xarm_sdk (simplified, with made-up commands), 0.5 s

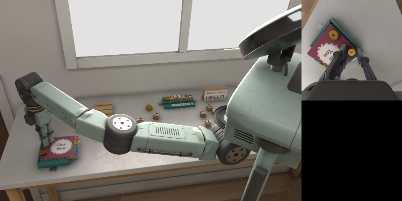R 848 268 62, 0 0 -100, 100 0 0, 28. Base. Camera 81 703 815, 44 -68 -58, -83 -56 2
arm.set_servo_cartesian([848.3, 268.2, 61.9, -179.9, 0.1, 90.0])
arm.set_gripper_position(196)
base.move(0.0, 0.0, 0.0)

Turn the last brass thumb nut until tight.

arm.set_servo_cartesian([847.6, 268.6, 61.2, -179.9, 0.2, 154.2])
base.move(-0.2, -0.2, 0.0)
